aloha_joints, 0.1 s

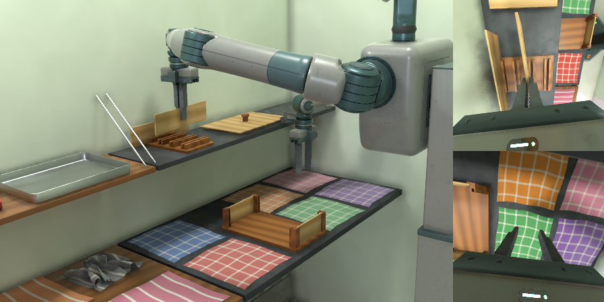R joints 73 49 -94 108 -106 77 -119, 550 -272 157, 0 0 -100, 0 -100 0, 55. L joints 105 23 -103 65 105 -89 -43, 753 185 434, 1 1 -100, -99 -11 -1, 5. Torso joints 815. Base. Camera -551 1476 816, 63 -73 -27, -77 -64 -4
[1.837, 0.400, -1.805, 1.128, 1.833, -1.553, -0.758, 0.04, 1.280, 0.863, -1.649, 1.892, -1.852, 1.346, -2.072, 0.43, 0.815, 0.000, 0.000, 0.000]

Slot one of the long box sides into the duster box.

[1.881, 0.499, -1.808, 1.438, 1.855, -1.521, -0.403, 0.00, 1.280, 0.862, -1.649, 1.891, -1.853, 1.346, -2.072, 0.43, 0.816, 0.000, 0.000, 0.000]
